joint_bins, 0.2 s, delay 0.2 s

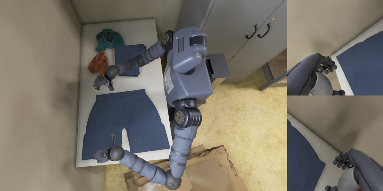R joints 32 12 -31 112 8 -102 34, 540 -99 973, 0 0 -100, 100 0 0, 57, tips 15 11 124, 21 83 125, 4 83 125, -12 84 122, -28 85 109. L joints 31 60 -30 111 47 -72 35, 540 336 974, 0 0 -100, -100 0 0, 57, tips 15 -11 124, 21 -83 125, 4 -83 125, -12 -83 122, -28 -85 109. Torso joints 745. Base. Camera 284 362 2025, -2 -33 -94, -99 11 -2

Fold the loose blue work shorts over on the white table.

128 128 127 120 127 136 127 133 128 133 128 128 124 128 128 124 128 128 124 128 128 125 129 135 117 123 113 124 130 121 131 128 123 129 128 132 128 128 132 128 128 132 128 128 131 129 128 128 128 128
